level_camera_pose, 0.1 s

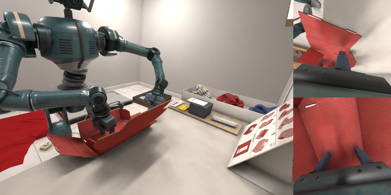R -149 407 518, 11 99 13, 75 0 -67, 76. L 36 378 680, -33 79 -52, 85 0 -53, 0. Base. Camera 1223, 3 37 93, 100 -7 0
R463602380511599513575500433076 L509594420467579448585500447000 B500500500

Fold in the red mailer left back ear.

R462604380511599513575500433076 L518595412466579449583500445000
